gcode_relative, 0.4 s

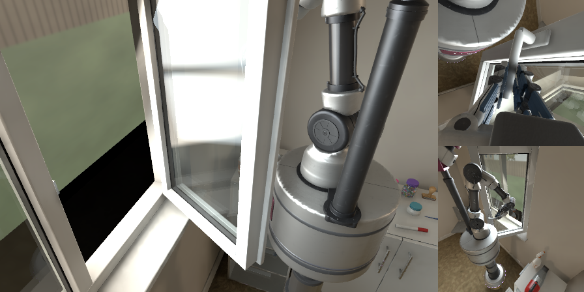R 238 14 1428, -23 58 -78, 40 79 47, 17. Camera 83 748 1905, 29 -78 -55, -94 -35 0

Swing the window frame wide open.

G91 G1 X-0.7 Y-2.2 Z0.0 A0.4 B0.2 C0.3 S0.5
